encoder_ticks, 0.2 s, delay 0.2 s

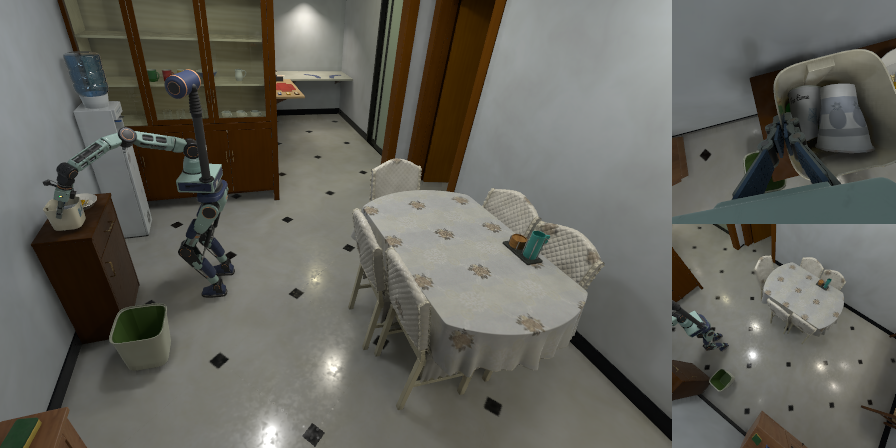R joints -29 65 43 53 -64 62 58, 605 495 942, 42 5 -91, 23 -97 6, 3. Torso joints 365. Base. Camera -723 2176 2031, -8 -83 -55, -100 5 6
1718,2791,2538,2648,1319,2752,2710,3,365,0,0,2048

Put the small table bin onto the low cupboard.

1716,2793,2535,2650,1317,2751,2713,0,365,0,0,2048
